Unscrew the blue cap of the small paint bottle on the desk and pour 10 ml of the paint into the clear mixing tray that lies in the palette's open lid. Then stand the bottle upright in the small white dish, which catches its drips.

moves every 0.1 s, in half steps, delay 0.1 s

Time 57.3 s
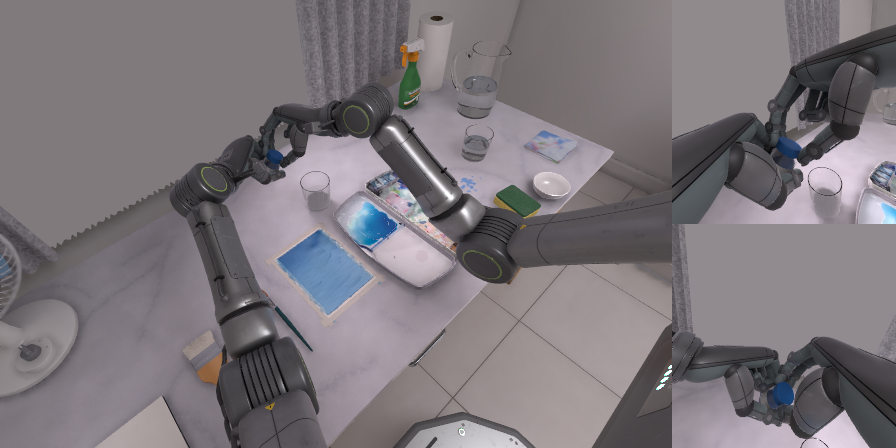C552 R460625395447584494441468575023t503538644i530575648m508581649r488551566l474550561e564634338 L457637397541582539525531408000t532459645i520439644m507445571r488448566l474450560e473619276

Rt510541482i496483494m499474488 L495494495t491459479i507532480
Rt514541482
R506502501499498496500t517541482m498478490
R504502501506480497500t517535487i497488496m497481492
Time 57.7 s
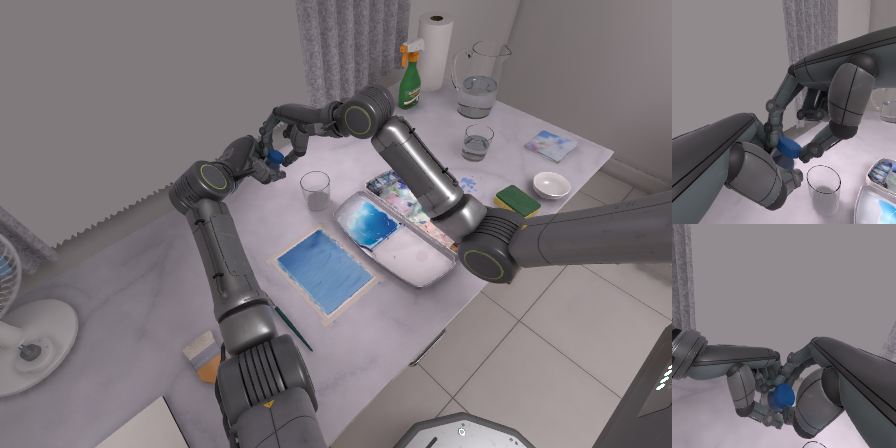C552 R460625395446584494441467574021t500538644i529573647m510580648r488551566l474550561e564634338 L457637397541583538525530408000t531459645i521439644m507445571r488448566l474450560e472619276

R502502502516454498500t517531490i497491497m497483494
R503500504524430501500t517527492i497492498m498484494
R505498505533420503500t516526492i497492497
R505498505537420507500t513526492m499485494
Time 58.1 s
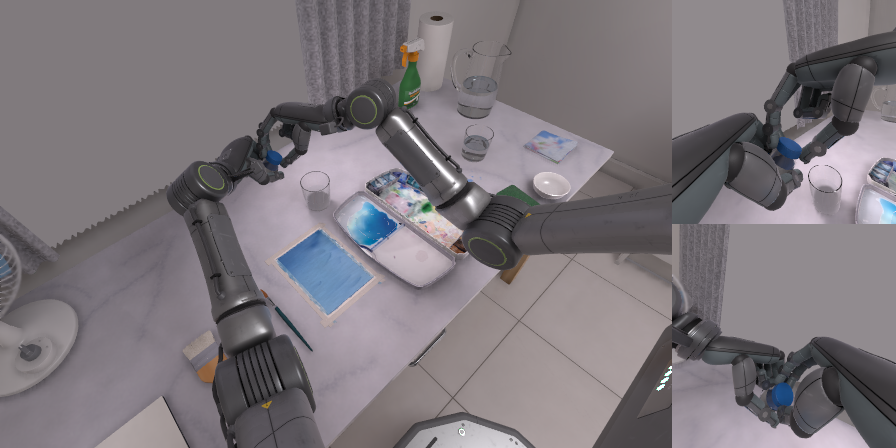C552 R460625395449585488422460549026t511535647i529578649m507580648r488551566l474550561e569631347 L456638397541583538525530408000t531459645i521439645m507445572r488448566l474450560e472618276

R505498503542422510500t508525492m500487495
R504500499544422510500t504524492m501489496 Lt491459479
R502498498546420512500t500523493
R501500496546418512500m502491497
